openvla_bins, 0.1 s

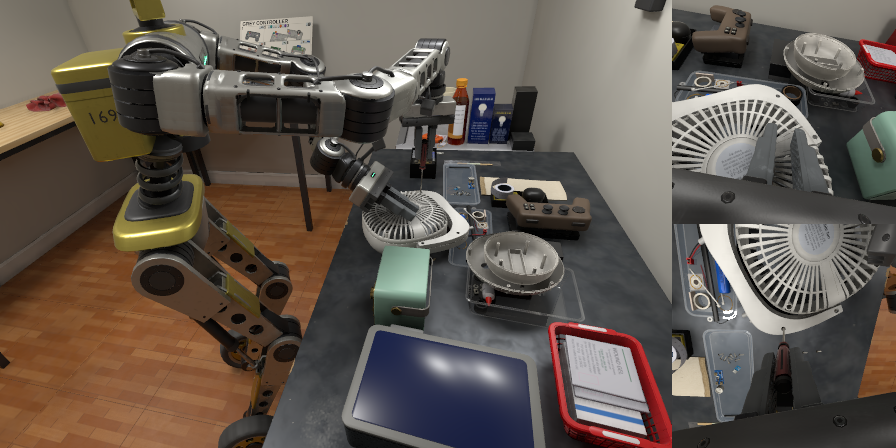R 202 -164 856, 6 82 57, -100 7 2, 14. L 155 -26 771, 83 55 -3, -40 56 -73, 16. Base. Camera 1271, -8 -82 -57

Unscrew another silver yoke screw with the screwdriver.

128 128 128 126 91 102 1 128 128 128 128 128 128 36 128 128 128
